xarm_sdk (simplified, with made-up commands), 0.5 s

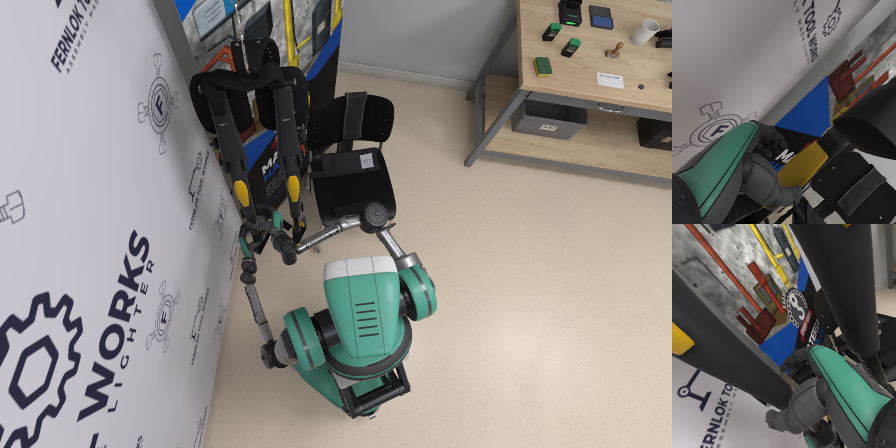R 560 207 1015, 64 66 -39, 67 -73 -14, 60, tips 15 9 124, 21 84 126, 4 85 126, -13 85 121, -27 87 109. L 622 206 723, 53 -85 -4, -85 -52 -11, 59, tips 15 -10 124, 21 -83 125, 4 -84 125, -12 -84 122, -28 -86 109. Base. Camera -19 242 2409, 30 -20 -93, -39 -92 7
right.set_servo_cartesian([560.2, 206.7, 1014.6, -160.7, -65.7, 25.2])
right.set_gripper_position(535)
right.move_thumb(15.1, 9.3, 124.3)
right.move_index(21.2, 84.5, 125.7)
right.move_middle(4.1, 85.0, 125.7)
right.move_ring(-13.0, 85.1, 121.3)
right.move_little(-27.3, 86.7, 109.4)
left.set_servo_cartesian([622.3, 205.7, 722.7, -111.0, -83.2, -127.1])
left.set_gripper_position(520)
left.move_thumb(15.3, -9.7, 124.4)
left.move_index(20.7, -83.0, 125.3)
left.move_middle(4.3, -83.7, 125.3)
left.move_ring(-12.0, -83.9, 121.9)
left.move_little(-27.8, -85.8, 109.2)
base.move(0.0, 0.0, 0.0)

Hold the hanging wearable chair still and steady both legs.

right.set_servo_cartesian([483.5, 189.6, 1017.8, -160.7, -65.8, 34.9])
right.set_gripper_position(534)
right.move_thumb(15.1, 9.5, 124.3)
right.move_index(21.2, 84.3, 125.7)
right.move_middle(4.1, 84.9, 125.7)
right.move_ring(-13.0, 84.9, 121.3)
left.set_servo_cartesian([574.8, 281.7, 747.0, -110.0, -83.2, -128.2])
left.set_gripper_position(518)
left.move_thumb(15.4, -9.5, 124.4)
left.move_index(20.6, -82.8, 125.3)
left.move_middle(4.4, -84.4, 125.2)
left.move_ring(-12.0, -84.1, 122.0)
left.move_little(-27.7, -85.8, 109.2)
base.move(0.1, 0.0, 0.0)
